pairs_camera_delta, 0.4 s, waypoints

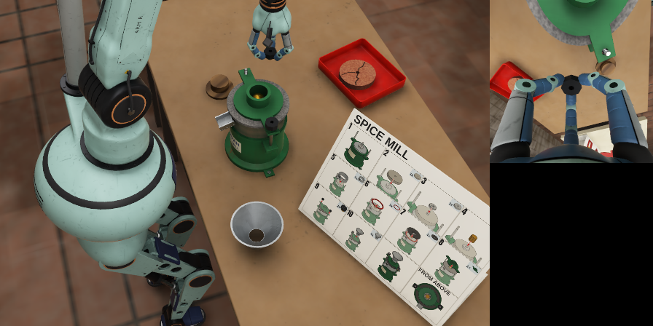R 63 -276 1488, 0 57 82, -79 -50 35, 25, tips 0 -21 146, 18 10 146, -18 10 146. Base. Camera 1275, 0 -58 -82

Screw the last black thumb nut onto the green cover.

position x=-24 y=+1 z=-21 rotation rx=-0.3 ry=-10.2 rz=-13.7 grip=-15 thumb thumb_x=+0 thumb_y=+8 thumb_z=-3 index index_x=-11 index_y=-7 index_z=-6 middle middle_x=+12 middle_y=-5 middle_z=-6 | base forward=+0 left=+0 turn_left=+0.0
